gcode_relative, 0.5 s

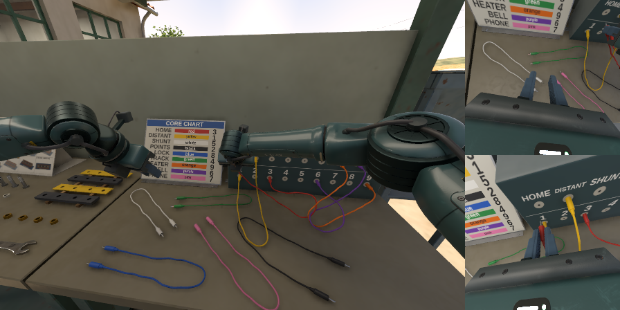R 651 52 172, 74 0 -67, 0 -100 1, 10. L 478 281 227, 60 -11 -79, -18 -98 1, 26. Base. Camera 121 11 466, 90 11 -43, 12 -99 0

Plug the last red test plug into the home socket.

T1 G91 G1 X19.8 Y-2.1 Z0.7 A0.0 B0.0 C0.0 S0.5
